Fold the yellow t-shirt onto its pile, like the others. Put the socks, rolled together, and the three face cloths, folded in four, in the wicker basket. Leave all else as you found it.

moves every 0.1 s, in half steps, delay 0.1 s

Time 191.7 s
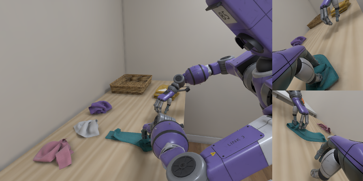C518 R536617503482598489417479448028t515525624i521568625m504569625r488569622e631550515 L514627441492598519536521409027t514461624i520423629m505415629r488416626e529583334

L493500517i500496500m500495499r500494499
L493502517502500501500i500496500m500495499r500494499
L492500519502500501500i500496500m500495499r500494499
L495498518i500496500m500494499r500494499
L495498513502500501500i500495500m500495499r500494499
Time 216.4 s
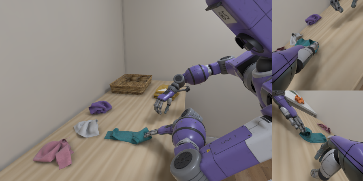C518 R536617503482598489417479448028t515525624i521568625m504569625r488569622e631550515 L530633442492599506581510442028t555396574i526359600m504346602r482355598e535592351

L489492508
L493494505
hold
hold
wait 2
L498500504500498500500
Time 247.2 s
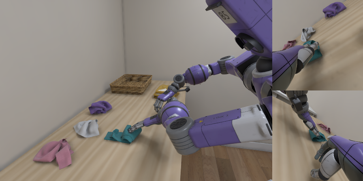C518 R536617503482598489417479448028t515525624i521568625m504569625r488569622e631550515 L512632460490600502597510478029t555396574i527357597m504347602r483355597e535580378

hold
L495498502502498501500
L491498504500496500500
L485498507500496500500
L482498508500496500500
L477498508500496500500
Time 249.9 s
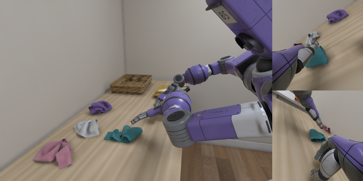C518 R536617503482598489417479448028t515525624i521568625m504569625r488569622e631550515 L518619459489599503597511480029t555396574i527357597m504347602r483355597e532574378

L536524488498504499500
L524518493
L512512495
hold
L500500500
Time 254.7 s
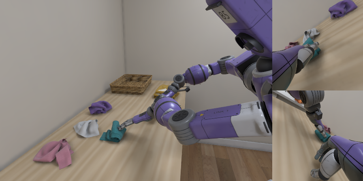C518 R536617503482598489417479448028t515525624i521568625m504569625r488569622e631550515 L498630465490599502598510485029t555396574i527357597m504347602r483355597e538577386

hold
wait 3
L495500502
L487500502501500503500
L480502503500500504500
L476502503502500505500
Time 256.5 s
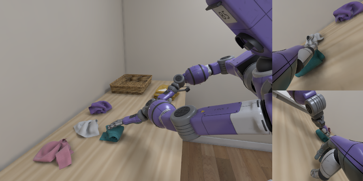C518 R536617503482598489417479448028t515525624i521568625m504569625r488569622e631550515 L483632467479598504596522483029t555396574i527357597m504347602r483355597e541575390

L478504502
L486502501501502503500
L491502500
hold
hold
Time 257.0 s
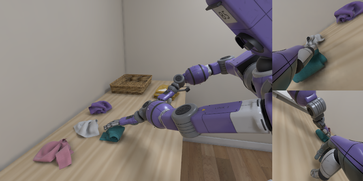C518 R536617503482598489417479448028t515525624i521568625m504569625r488569622e631550515 L478633467476597505595524482029t555396574i527357597m504347602r483355597e542575392

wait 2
L503488499
L505474498499500497500e482486488
L511460497498500495500e474480481
L520454497498500495500
L530454496498500495500
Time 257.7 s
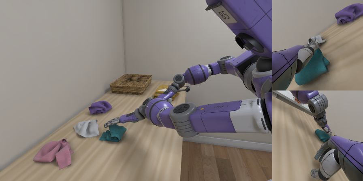C518 R536617503482598489417479448028t515525624i521568625m504569625r488569622e631550515 L479628467478597504596523482029t555396574i527357597m504347602r483355597e539572390

L541458495499498493500
L549468495499498493500
L553476495498498495500e486488488
L555486496497498494500e488482493
L555494496498498492500e493490496
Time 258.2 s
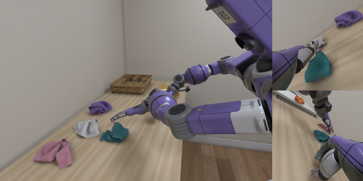C518 R536617503482598489417479448028t515525624i521568625m504569625r488569622e631550515 L491618465482598504597518483029t555396574i527357597m504347602r483355597e534570384

L557506497498496492500e503504499
L557514497498496495500e506512501
L555524496498498495500
L549528497498498495500
L539528499498496495500
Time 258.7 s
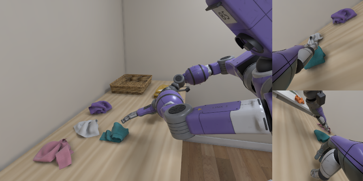C518 R536617503482598489417479448028t515525624i521568625m504569625r488569622e631550515 L505620464487599502598513485029t555396574i527357597m504347602r483355597e534571383

L528522499
L513512498
hold
L500502500
hold
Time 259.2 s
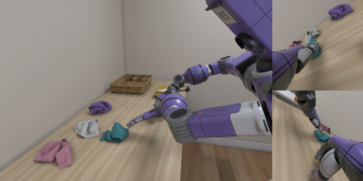C518 R536617503482598489417479448028t515525624i521568625m504569625r488569622e631550515 L511625464490599501599511487029t555396574i527357597m504347602r483355597e536575384

hold
L501500498 B501500500
L505500496 B503499500
L508500493 B506498499
L514500492 B508498499
L516500491 B510498499
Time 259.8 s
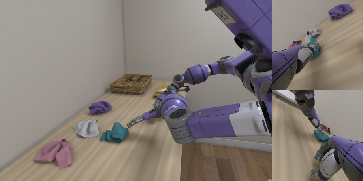C518 R535617504482598489417479448028t515525624i521568625m504569625r488569622e630550516 L511625464490599501599511487029t555396574i527357597m504347602r483355597e535575384

L518500487 B511498499
L522500485 B513497498
L525502484e496502491 B514497498
L527502485500498500500 B516496498
L527500483 B516496499
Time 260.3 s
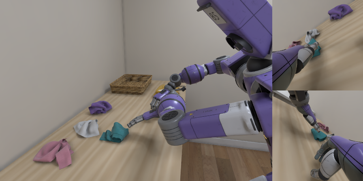C518 R530617507482598489417479448028t515525624i521568625m504569625r488569622e626550519 L512625464489599502598511486029t555396574i527357597m504347602r483355597e528577385

L527500483 B516496499
L526500482 B515497498
L526500482 B515497498
L525500484 B514497498
L521500486 B513497499
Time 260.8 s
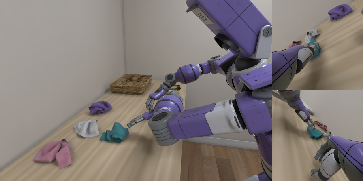C518 R524617512482598489417479449028t515525624i521568625m504569625r488569622e619550522 L512625464489599502598511487029t555396574i527357597m504347602r483355597e521579387

L520500488498498499500 B512497499
L517500489 B510498499
L513500493 B507499499
L508500493 B505499499
L506500494 B503499499
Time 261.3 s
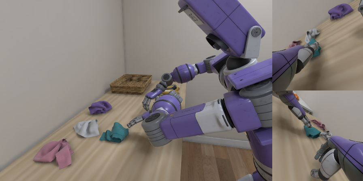C518 R519618515482598489417479449028t515525624i521568625m504569625r488569622e614550525 L511625464490599501599510487029t555396574i527357597m504347602r483355597e516580389

Le496494500
hold
hold
hold
hold
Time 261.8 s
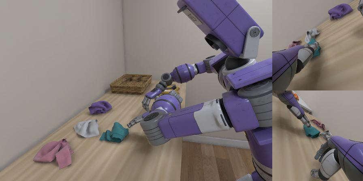C518 R518617515482598489416479449028t515525624i521568625m504569625r488569622e614550526 L512625464490599501599511487029t555396574i527357597m504347602r483355597e515580389

L504508497
L509518496500502500500
L512530495
L509536496500502500500
L504542497500502500500
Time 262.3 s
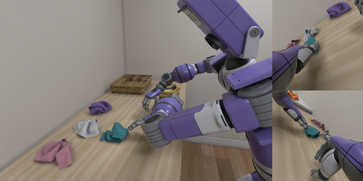C518 R518617515482598489416479449028t515525624i521568625m504569625r488569622e614550525 L513629463490599501598511486029t555396574i527357597m504347602r483355597e515582389

L498542499e517534489
L496536500
L496526500
L496512500
hold
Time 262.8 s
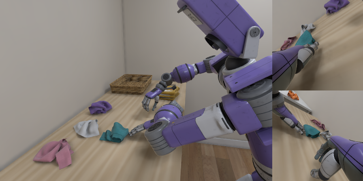C518 R518617515482598489416479449028t515525624i521568625m504569625r488569622e614550525 L513638463490599501598510485029t555396574i527357597m504347602r483355597e519588387

hold
hold
L495502502
L489502503
L479502505500498500500
L475500504
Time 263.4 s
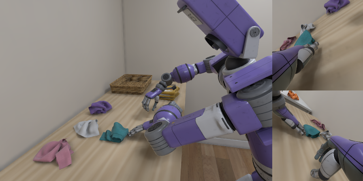C518 R518617515482598489416479449028t515525624i521568625m504569625r488569622e614550525 L511638463490599501598510485029t555396574i527357597m504347602r483355597e519588387

L474498506500496500500
L471498507
L473496508
L474494506500498500500
L472492505
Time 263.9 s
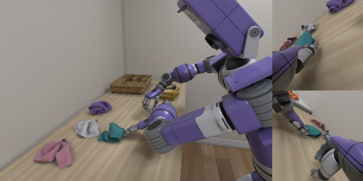C518 R518617515482598489416479449028t515525624i521568625m504569625r488569622e614550525 L504638465490599501599510487029t555396574i527357597m504347602r483355597e518587387

L473492503
L476488503
L476484503
L476484503e488484500
L476486503e488484500
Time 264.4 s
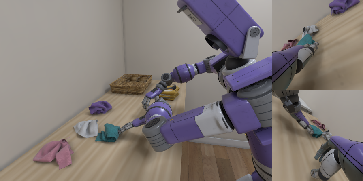C518 R518617515482598489416479449028t515525624i521568625m504569625r488569622e614550525 L497635466490599501599510488029t555396574i527357597m504347602r483355597e517584388

L476486503e491486500
L475486504
L473488503
L473492503
L471494503
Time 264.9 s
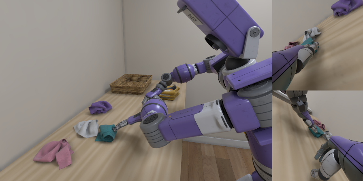C518 R518617515482598489416479449028t515525624i521568625m504569625r488569622e614550526 L491632467490599501599510488029t555396574i527357597m504347602r483355597e514581388

L473496503
L473496503
L473496503
L478498502
L485500503
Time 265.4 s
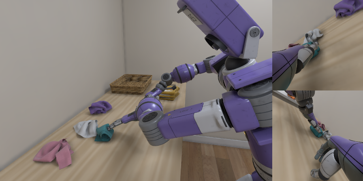C518 R518617515482598489416479449028t515525624i521568625m504569625r488569622e614550526 L483630467490599501599510488029t555396574i527357597m504347602r483355597e514579388

L492500502
hold
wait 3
L496502500500498500500
L492500502
L485500506500496500500
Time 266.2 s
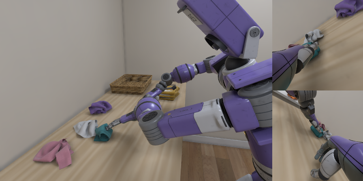C518 R518617515482598489416479449028t515525624i521568625m504569625r488569622e614550526 L482631468490599501599510489029t555396574i527357597m504347602r483355597e514579389

L481500506500494500500
L477500504
L477500504502498501500
L477502504502498501500e500490509
L480502503500496500500
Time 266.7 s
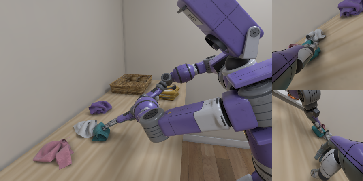C518 R518617515482598489416479449028t515525624i521568625m504569625r488569622e614550526 L477631469490599501599510492029t555396574i527357597m504347602r483355597e515578391

L481502501
L488504500
L493502501
hold
hold
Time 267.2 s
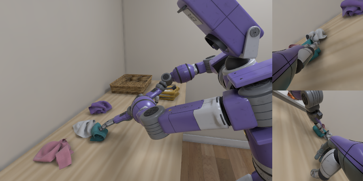C518 R518617515482598489416479449028t515525624i521568625m504569625r488569622e614550525 L473631469490599500599510494029t555396574i527357597m504347602r483355597e515576393

hold
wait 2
L500488500
L502474501
L503456499
L505446498e481468492
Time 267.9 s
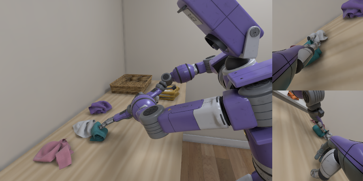C518 R518617515482598489416479449028t515525624i521568625m504569625r488569622e614550525 L473628469490599500599510494029t555396574i527357597m504347602r483355597e514575393

L510444490500502500500e473460483
L518450480e473468474
L524460470500504500500e475482461
L528470461498508499500
L529476455498510499500
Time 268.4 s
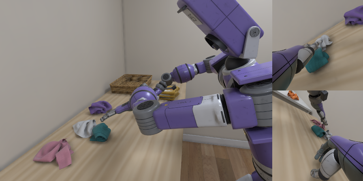C518 R518617515482598489416479449028t515525624i521568625m504569625r488569622e614550526 L477615465489599501599511491029t555396574i527357597m504347602r483355597e508568387

L530482453499510497500
L532486449501510498500
L532492447498510499500
L530494446498510499500
L527496446498512499500e488498443
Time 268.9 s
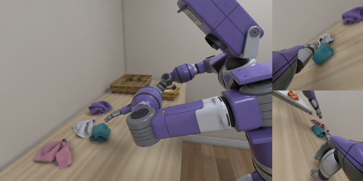C518 R518617515482598489416479449028t515525624i521568625m504569625r488569622e614550525 L485611452489599502598511482029t555396574i527357597m504347602r483355597e504569373

L525498445499514497500e490496440
L524498444499514497500e492496439
L524498444500514500500
L522498444500514500500
L519498444498514499500
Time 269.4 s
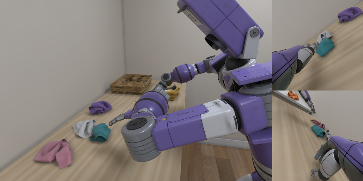C518 R518617515482598489416479449028t515525624i521568625m504569625r488569622e614550526 L492610437489599504595511470029t555396574i527357597m504347602r483355597e501568356

L516500445498514499500
L513500455498512499500
L510500465499510497500
L505500482
hold
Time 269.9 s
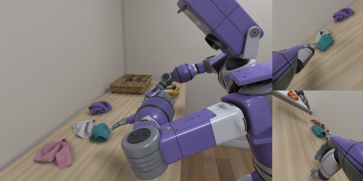C518 R518617515482598489416479449028t515525624i521568625m504569625r488569622e614550526 L496610426491599504591510460029t555396574i527357597m504347602r483355597e503568341

hold
hold
R489492492500504500500t500493500i500507500m500506500r500506500 L497498494501502503500
R476482482501508498500t500488500i500512500m500512500r500512500 L492496486e502488480
R462472470502510496500t500483500i500516500m500516500r500513500 L486492476502506501500
R449466463502514496500t500482500i500517500m500517500r500515500 L481490472500508500500
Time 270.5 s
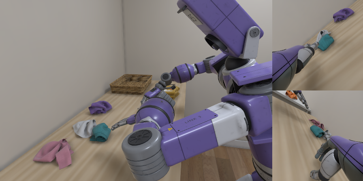C518 R516616514482598490415480452040t515520624i521574625m504574625r488575622e613550526 L495609424490599504591511459029t555396574i527357597m504347602r483355597e503567338

R442468459502516496500t500482500i500517500m500518500r500518500 L481488469502508501500
R441470458502516496500t500483500i500514501m500518501r500519499 L481488469502508501500
R436478458502516496500t500487499i500513500m500513500r500513499 L480488466501508503500
R436486458502514496500m500507500r500508499 L480490466501508503500
R434494462502514496500r500504500 L479490468502508501500
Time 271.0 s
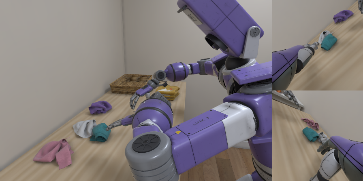C518 R502608503485599494409484463094t515492624i521601626m504602626r488601622e603554526 L490606416489599506587513453029t555396574i527357597m504347602r483355597e506563326

R430498466502514496500 L479490468502508501500
R430502469501512498500 L479490468502508501500
R430502471501510498500 L481490469502508501500e519478460
R430502471502510496500 L481488469501508503500
R430500471502510496500e425506475 L481488469499508502500
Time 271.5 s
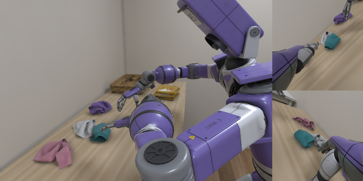C518 R484608495488599496405487473096t515490624i521602625m504604625r488605621e584560523 L485604408488599508583514446029t555396574i527357597m504347602r483355597e511559314

R432502465502512496500 L481490469500508500500
R436504458502512496500 L482490470502508501500
R444506449502512496500 L484492471502506501500
R448506442502514496500 L483490473502506501500
R453508440501516494500 L484492475502506501500
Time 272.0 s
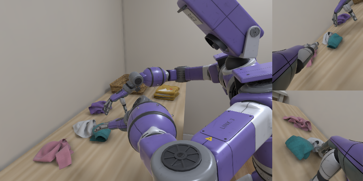C518 R467609484492600498402491483096t515490624i521602625m504604625r488605621e565563515 L480601400487599509579516441029t555396574i527357597m504347602r483355597e517555306

R457510438501516494500 L485492478501506503500
R457512438501514494500 L488494480501506503500
R458514438501514494500e440498447 L489494483
R468512450501512494500 L492496486500502500500
R477508462500510496500 L494496490500502500500
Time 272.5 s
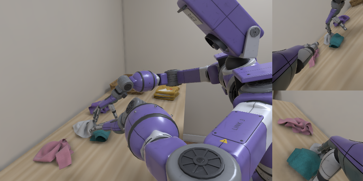C518 R455612469498600499400498497096t515490624i521602625m504604625r488605621e548564502 L476599394486598511575518437029t555396574i527357597m504347602r483355597e521553300

R487506482 L497498494500502500500
hold
hold
hold
R501506498
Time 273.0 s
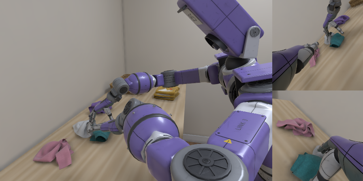C518 R452613464500600500400500501096t515490624i521602625m504604625r488605621e544564497 L475599393486598511575517436029t555396574i527357597m504347602r483355597e522553299

R501512498
R503520499
R504524500
R507528499
R509526500
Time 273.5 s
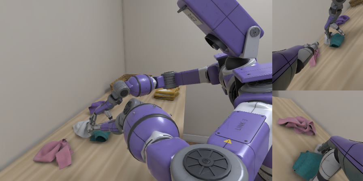C518 R453617463500600500400500501096t515490624i521602625m504604625r488605621e544566497 L475599393486598511575517436029t555396574i527357597m504347602r483355597e522553299

R512526500
R514526499
R518522501
R520520502
R520522502
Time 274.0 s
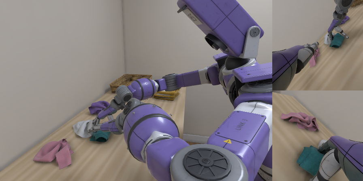C518 R456624463500600500400500501096t515490624i521602625m504604625r488605621e547569498 L475599393487598511575517436029t555396574i527357597m504347602r483355597e522553299

R521522500
R522520501i500502499
R523518499i500502499
R519516499i500502499
R516516500
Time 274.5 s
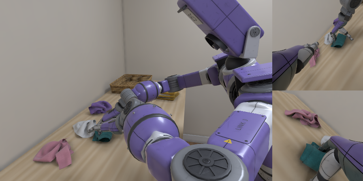C518 R461627463499600500400499501096t515490624i521603625m504606625r488605621e551572501 L475599393486598511575517436029t555396574i527357597m504347602r483355597e522553299

Ri501503499 L499500502
R506514501m500497501
hold
Rm500496501
Rm500495501
Rr500499500
Rm500494501
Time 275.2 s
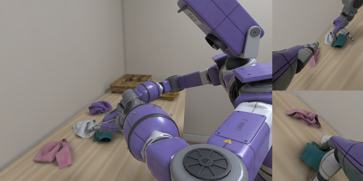C518 R462628463497600500400497501096t515490624i521605624m504606625r488605621e553573502 L475599393486598511575517436029t555396574i527357597m504347602r483355597e522553300

Ri500499500
Rm500494501r499499501
Rm500494502
Rm501493502
R504512500r500499500
R507506499
R512502500
R523500499i501502499m500494501e505488512
R532502499r500501500e514492517 L500500500
